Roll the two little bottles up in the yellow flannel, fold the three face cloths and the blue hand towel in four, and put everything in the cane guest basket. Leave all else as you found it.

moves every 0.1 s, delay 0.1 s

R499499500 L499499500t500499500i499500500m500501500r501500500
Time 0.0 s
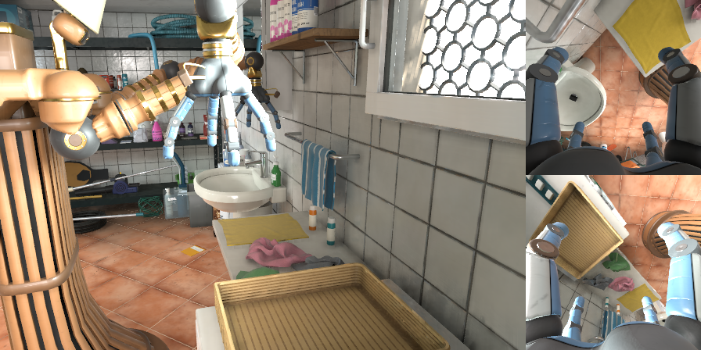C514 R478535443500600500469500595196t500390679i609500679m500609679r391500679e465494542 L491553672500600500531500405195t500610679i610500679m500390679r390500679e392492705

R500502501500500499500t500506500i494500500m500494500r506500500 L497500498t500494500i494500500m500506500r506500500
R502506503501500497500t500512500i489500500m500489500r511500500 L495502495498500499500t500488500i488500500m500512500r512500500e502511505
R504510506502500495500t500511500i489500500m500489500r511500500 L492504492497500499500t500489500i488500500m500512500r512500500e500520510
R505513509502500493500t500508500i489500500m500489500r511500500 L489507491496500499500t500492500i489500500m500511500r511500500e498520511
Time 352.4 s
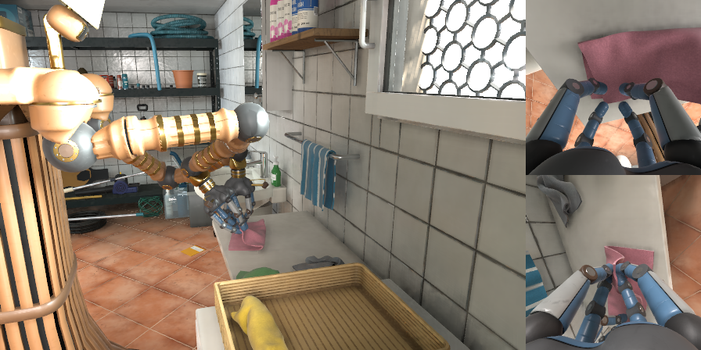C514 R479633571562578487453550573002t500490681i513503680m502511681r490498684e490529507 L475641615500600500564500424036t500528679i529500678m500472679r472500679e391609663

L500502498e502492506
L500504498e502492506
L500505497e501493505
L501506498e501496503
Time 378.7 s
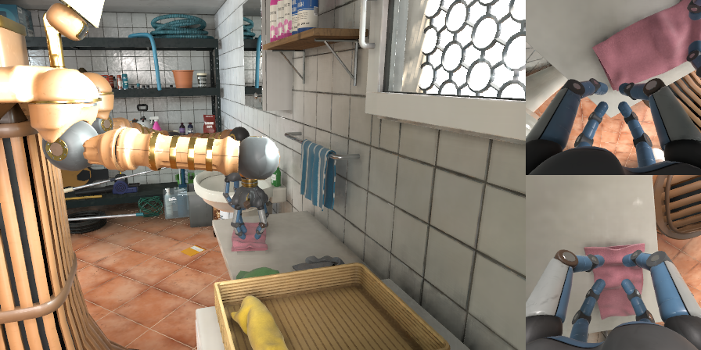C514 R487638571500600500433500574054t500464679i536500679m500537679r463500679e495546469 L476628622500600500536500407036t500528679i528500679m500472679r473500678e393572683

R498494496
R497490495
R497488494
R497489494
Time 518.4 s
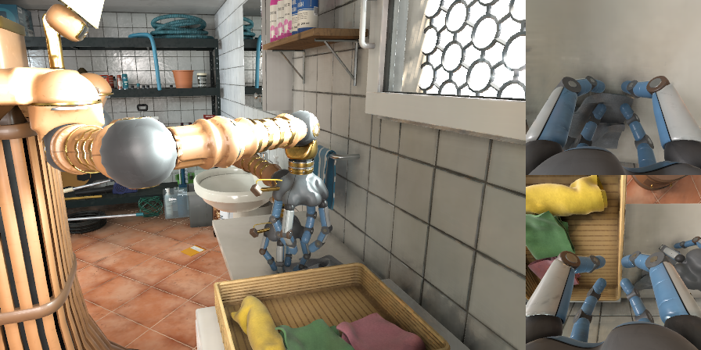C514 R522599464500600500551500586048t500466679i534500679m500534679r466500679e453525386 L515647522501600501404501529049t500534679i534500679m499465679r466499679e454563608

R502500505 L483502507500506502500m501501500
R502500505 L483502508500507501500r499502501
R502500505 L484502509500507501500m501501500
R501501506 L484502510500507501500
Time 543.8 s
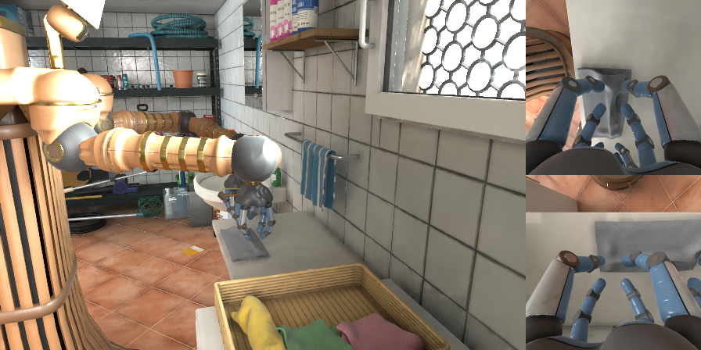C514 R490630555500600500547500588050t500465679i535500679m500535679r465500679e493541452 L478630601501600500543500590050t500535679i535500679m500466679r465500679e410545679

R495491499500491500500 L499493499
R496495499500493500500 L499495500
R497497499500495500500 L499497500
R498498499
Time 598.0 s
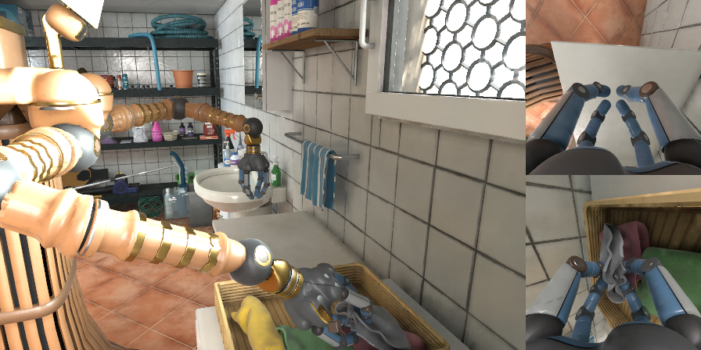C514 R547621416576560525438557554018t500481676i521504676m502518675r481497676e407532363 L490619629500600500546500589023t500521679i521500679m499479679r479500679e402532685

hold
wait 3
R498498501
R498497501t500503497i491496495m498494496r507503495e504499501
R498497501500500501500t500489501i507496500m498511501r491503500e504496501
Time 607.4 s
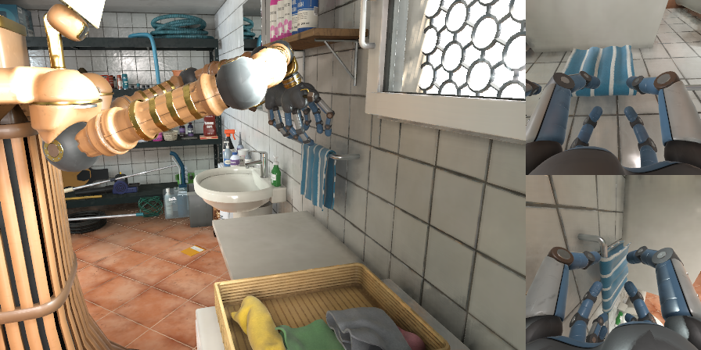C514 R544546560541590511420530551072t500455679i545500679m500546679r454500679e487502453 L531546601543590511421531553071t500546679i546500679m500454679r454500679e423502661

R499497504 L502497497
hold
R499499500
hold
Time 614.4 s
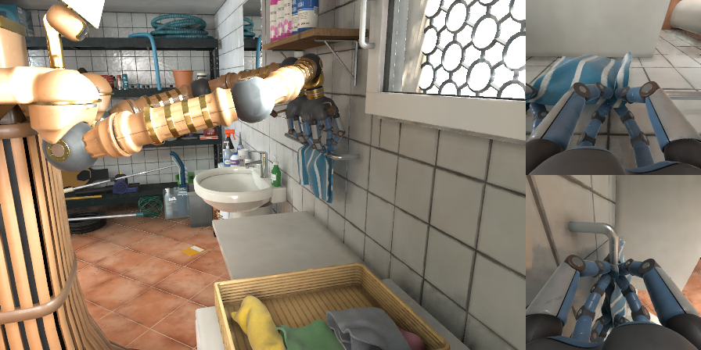C514 R555560571523597507415517550017t500480675i516503675m501517675r483497676e492512475 L544560610526596506416519551017t500517676i516502676m498480676r483497674e434512652

R499502498 L499502502t500494497i489498494
R499501498 L499502502501500500500
R498501498500501500500 L498501502m502513494
R498501498
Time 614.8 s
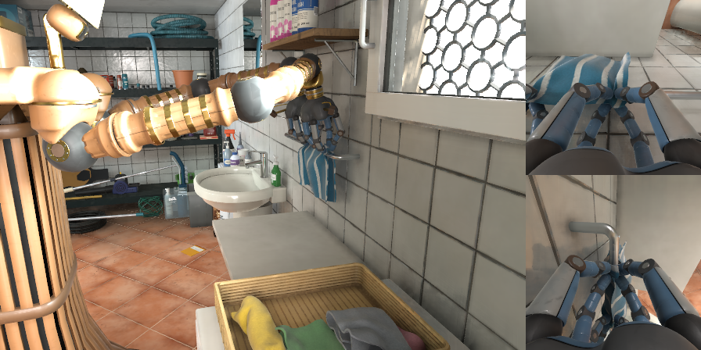C514 R555560571524597507415518550016t500481675i516503675m501516675r483497675e492512474 L544560610526596507416519551016t500517676i515501675m499481676r483497674e434512652

R499500498 L498501502500500499500e502500499
R498500498500500499500 L498500502r508503496e500499500
R498499498
L498499502501499500500
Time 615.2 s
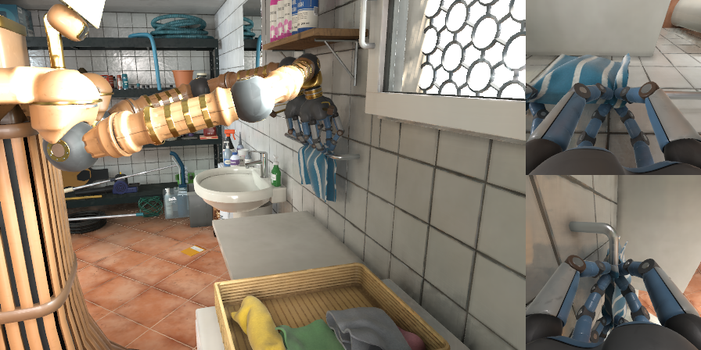C514 R554560571525596507415519550016t500481675i516503675m501516675r483497675e492511474 L544559611527596506416520551016t500517676i515501675m499482676r483498674e433511653

R499499498 L498499502501499499500m501512494
R498498498 L498499501501500499500
R498498498500501499500 L498498502
R498498498
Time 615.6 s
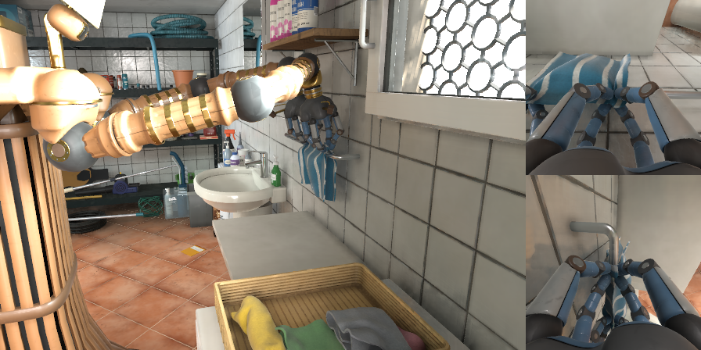C514 R554559571525596507415519550015t500481675i515502675m500515675r483498675e492511473 L544559610528596507416521551015t500517676i515501675m499482676r484498674e433511654

R498498498500500499500t500505498 L498498501500500499500
R498498498 L498497501
R499497498i491498495 L498497501501500499500
R499497498501500499500
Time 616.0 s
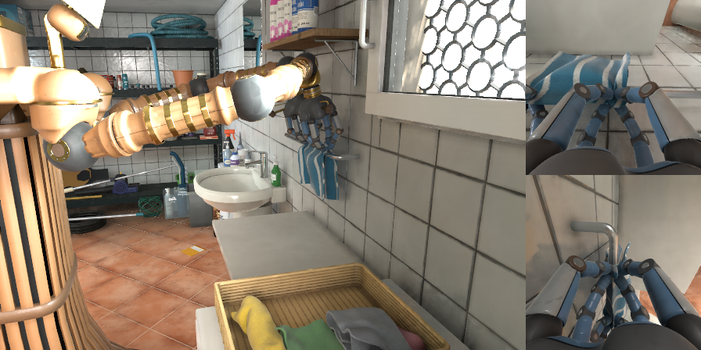C514 R554559571527596507416520550014t500481675i515502675m500515674r483498675e492511473 L543559611529596507416521551015t500517676i515502675m500482676r484498674e432511654

L499498501
R498498497 L499497501500500499500
R498497498 L498497501
R498497498500501499500e499496502 L498497501501500499500
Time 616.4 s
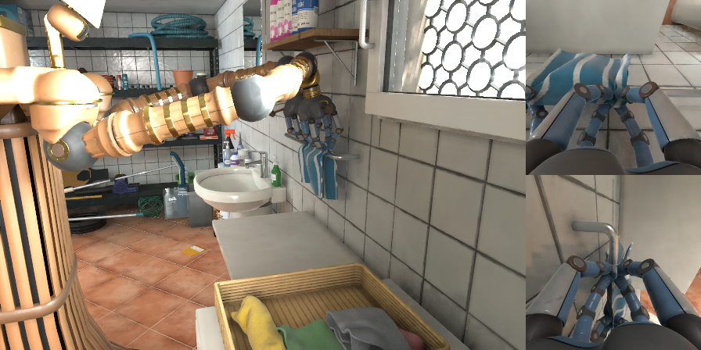C514 R554558571528596508416520550014t500482675i515502675m500515674r483498675e492510472 L543558611530595507417522551015t500517676i515501675m500482676r484498674e432510654

R498497498e499497502 L498497501t500494497m500512494
R498497498500500499500 L498497501500500499500
R499498498 Lr508502496
R499497498 L498498501500500499500t500494497
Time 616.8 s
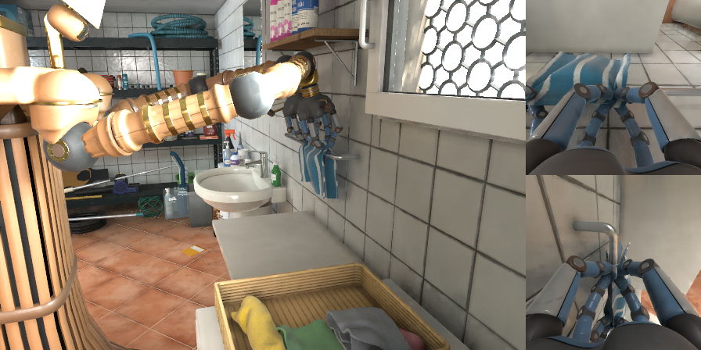C514 R554557571529595508416521550014t500482675i515502675m500515674r483498675e491509471 L543557611531595508417523551014t500516676i514502675m500483676r484498674e431510655

R499497498500500499500 L498497501
L498497501501499499500
Li489498495
hold
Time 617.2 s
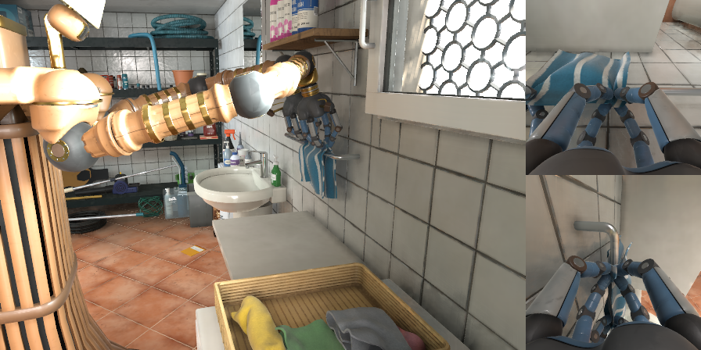C514 R554557571530595508416522550014t500482675i515502675m500515674r483498675e491509471 L543557610532595508417523551014t500516676i514502675m500483676r484498674e431510655

L499499501500500500500t500494497
Lt500493497i490498494r509502496
Lm501513493r509502495
Li489499493
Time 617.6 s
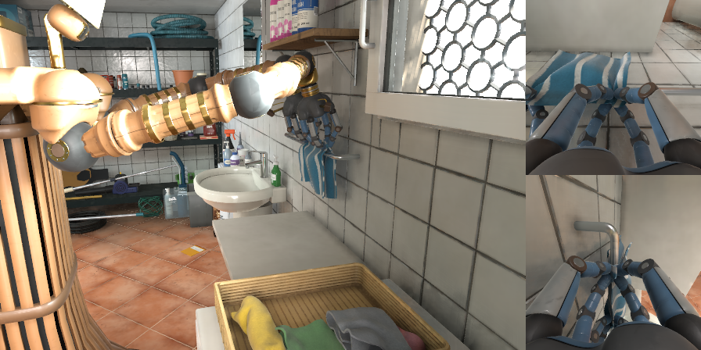C514 R554557571530595508416522550014t500482675i515502675m500515674r483498675e491509471 L543557610531595508417523551014t500516676i514501676m499482676r484498675e431510655

Lr510502495
Lt500493496
hold
hold
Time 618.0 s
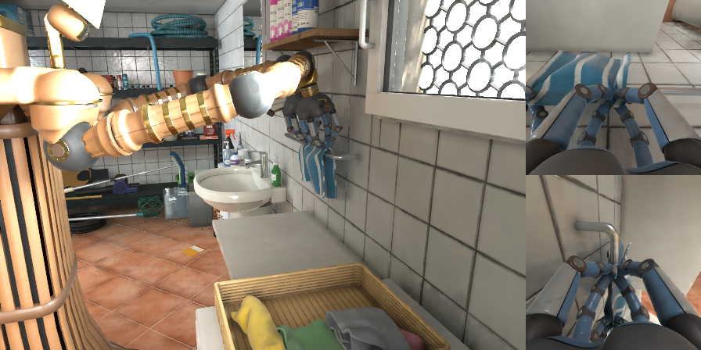C514 R554557571530595508416522550014t500482675i515502675m500515674r483498675e491509471 L543557610531595508417523551013t500516676i514502676m500483676r484498675e431510655

hold
hold
hold
hold
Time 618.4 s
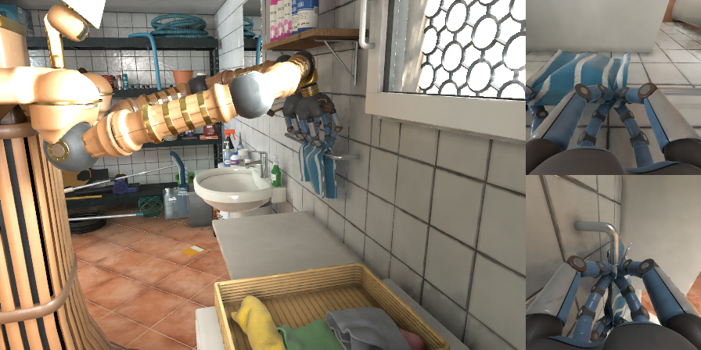C514 R554557571530595508416522550014t500482675i515502675m500515674r483498675e491509471 L543557610531595508417523551013t500516676i514502676m500483676r484498675e431510655

hold
hold
hold
hold
hold
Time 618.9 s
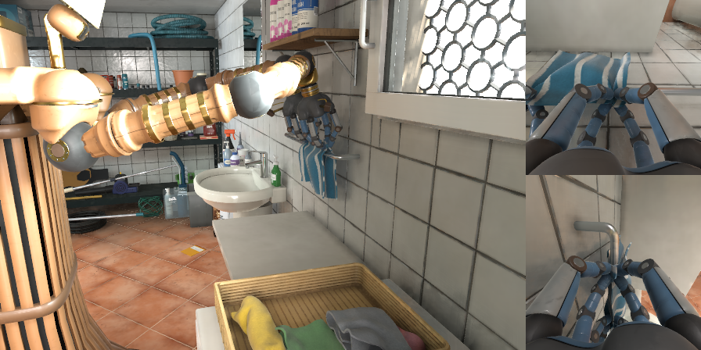C514 R554557571530595508416522550014t500482675i515502675m500515674r483498675e491509471 L543557610531595508417523551013t500516676i514502676m500483676r484498675e431510655

hold
hold
R499499499
R498498499 L499498500500500499500
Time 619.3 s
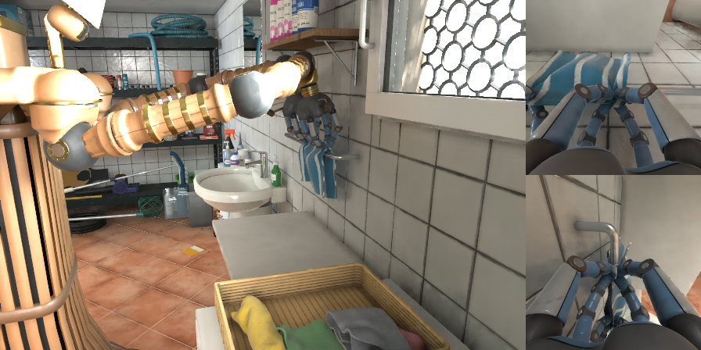C514 R554557571530595508416522550014t500482675i515502675m500515674r483498675e491509471 L543557610531595508417523551013t500516676i514502676m500483676r484498675e431510655

R498498500501500499500 L498498498i489498494
R497497501 L497497497501500499500
R496496500500500498500t500505498m499491496 L497495497501500498500
R495495500500500498500 L496494496
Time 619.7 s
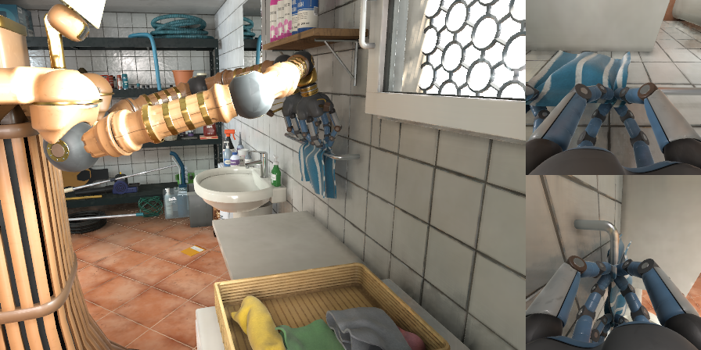C514 R553556572531595509416523550013t500482675i515502675m501514674r484498675e491509471 L543556610533594509417524551013t500516676i514502676m499483676r484498675e431509655

R494494500501500498500 L494494497500500498500
R493493499501500497500i491498495r511503494 L493494497501500497500
R491492498501500497500t500506497i490498495 L491493497501500497500
R489491497501500497500 L489491496501500496500
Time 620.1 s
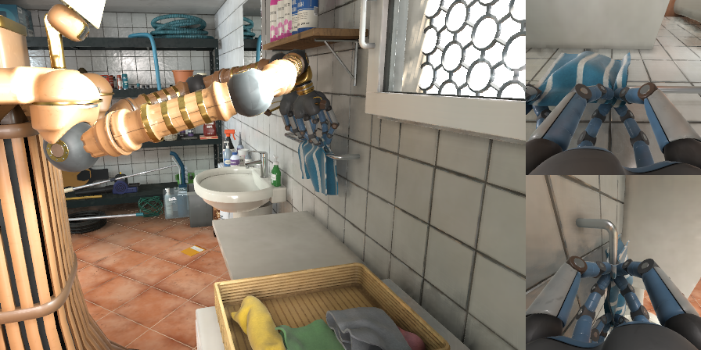C514 R551553571535593510418526551012t500482676i515502675m501514674r484497675e491507468 L540553608537592510418527551013t500516676i514502676m499483676r484498675e428508658

R488490496501500497500m499491495 L488490497501500496500e493494506
R488489496501500497500r512503494 L487489496501500497500
R487488496501500497500 L486488496500500498500
R486488496 L486488496500500498500
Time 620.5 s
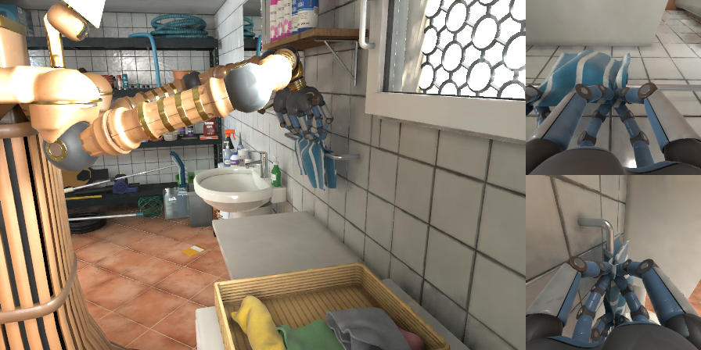C514 R546549570540591511419529551012t500482676i514502675m501514674r484497676e490504463 L535549607542590511420531551013t500516676i514502675m499483676r484498675e424505661

R485487496500500498500 L485487496
R485486496500500498500e496491495 L484486496501500498500
R484485495501500498500e496490495 L484486496
R483485495 L483485495500501498500
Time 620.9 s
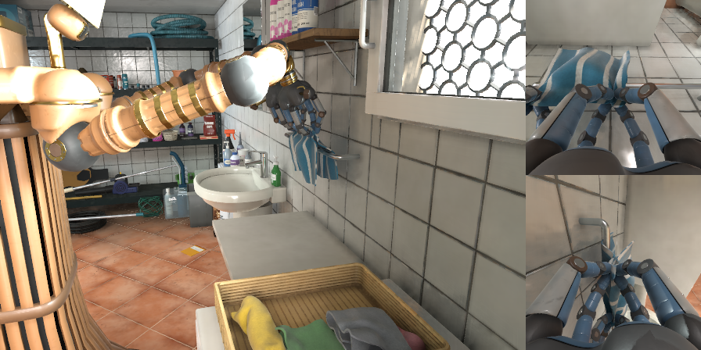C514 R540543568543590512420531551012t500482676i514502675m501513674r484497676e488499460 L529543605544589512421533552013t500516676i513502675m499483676r484498675e420501663

R483485495500500499500 L483486495e493492503
R483486496 L483486495500500500500
R483485496 L483485495
R483484495 L482485495e499501501
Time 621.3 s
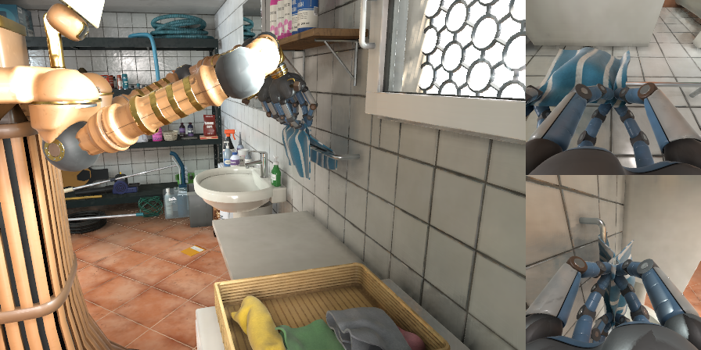C514 R533537567544589512420532551012t500482676i514502675m501513674r484497676e486496457 L522537603546588512421534552013t500515676i513502675m499483676r484498675e416497665

R483485494 L482485495e503510502
R482487495 L482487495e502507502
R482489495500500501500 L482489495
R482490495 L481491494500500501500
